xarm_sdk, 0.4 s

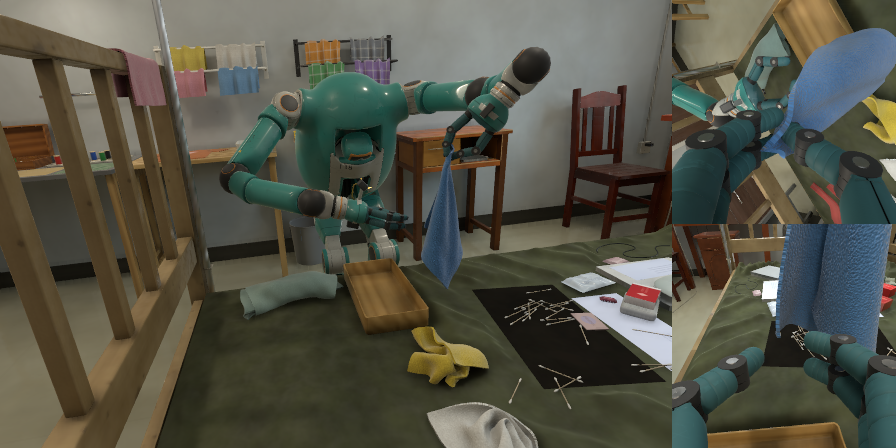R 553 -12 278, 14 95 -27, 99 -13 2, 30, tips 0 -24 145, 12 23 147, -12 23 147. L 628 96 451, -33 -56 -76, 58 52 -63, 0, tips 0 6 146, 12 -8 148, -12 -7 147. Base. Camera 1448 -365 597, -93 19 -32, 22 97 -6
right.set_servo_cartesian([552.5, -11.6, 278.0, 175.2, -74.3, 86.8])
right.set_gripper_position(202)
right.move_thumb(0.0, -24.1, 145.4)
right.move_index(11.5, 23.2, 146.7)
right.move_middle(-11.5, 22.9, 146.7)
left.set_servo_cartesian([627.8, 96.2, 450.6, -140.6, 8.8, 138.8])
left.set_gripper_position(0)
left.move_thumb(0.0, 5.7, 145.9)
left.move_index(11.5, -8.2, 148.3)
left.move_middle(-11.5, -7.2, 147.4)
base.move(0.0, 0.0, 0.0)

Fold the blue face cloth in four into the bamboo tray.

right.set_servo_cartesian([550.2, 32.4, 276.4, 172.9, -78.5, 88.3])
right.set_gripper_position(201)
right.move_thumb(0.0, -24.1, 145.3)
right.move_index(11.5, 23.3, 146.7)
right.move_middle(-11.5, 23.0, 146.7)
left.set_servo_cartesian([627.8, 96.3, 451.2, -140.6, 8.8, 138.8])
left.move_thumb(0.0, -4.7, 141.2)
left.move_index(11.5, 2.2, 143.8)
left.move_middle(-11.5, 2.8, 143.2)
